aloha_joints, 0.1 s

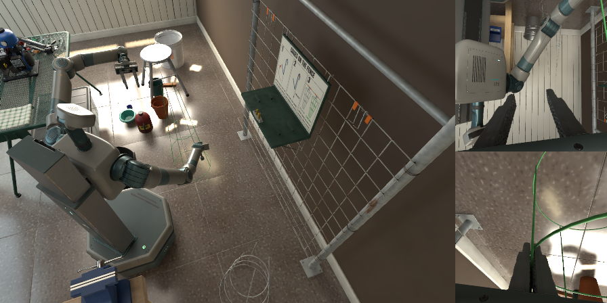R joints 33 8 -33 48 25 -35 -15, 787 -137 274, 60 21 -77, -50 85 -15, 5. L joints 115 39 -121 75 6 98 88, 549 160 962, -61 -75 -25, 79 -59 -16, 55. Torso joints 420. Base. Camera -313 -901 1959, 54 27 -80, 45 -89 1
[2.008, 0.680, -2.117, 1.306, 0.112, 1.707, 1.541, 0.43, 0.574, 0.141, -0.576, 0.846, 0.437, -0.611, -0.263, 0.04, 0.420, 0.000, 0.000, 0.000]

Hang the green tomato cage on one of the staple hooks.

[2.008, 0.680, -2.118, 1.307, 0.111, 1.706, 1.540, 0.43, 0.558, 0.174, -0.578, 0.952, 0.454, -0.672, -0.236, 0.00, 0.421, 0.000, 0.000, 0.000]
